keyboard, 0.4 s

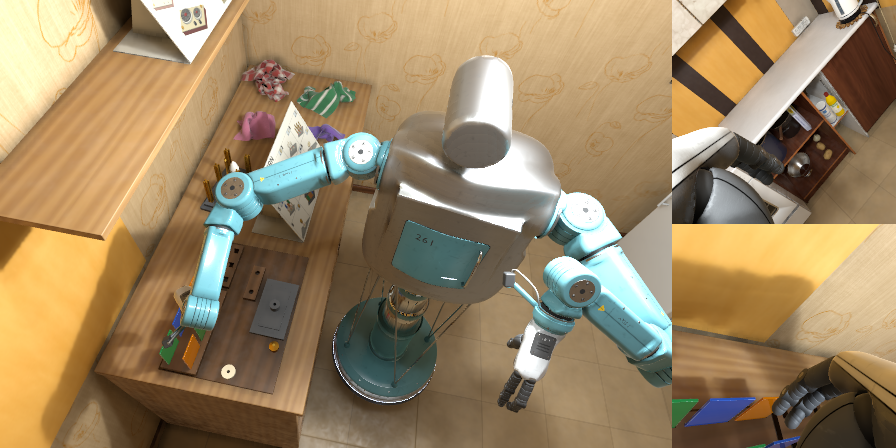R -303 1053 441, 0 100 0, -55 0 84, 48, tips 15 16 125, 24 80 126, 6 79 125. L 383 798 233, 0 100 0, 33 0 94, 96, tips 15 12 123, 21 -106 124, 4 -106 125. Base. Camera 1271, 5 82 58, 100 -7 0

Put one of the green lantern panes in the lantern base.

R> a4 f10 w13 q15 x25 thumb 0 7 0 index 0 -10 0 middle 0 -8 0
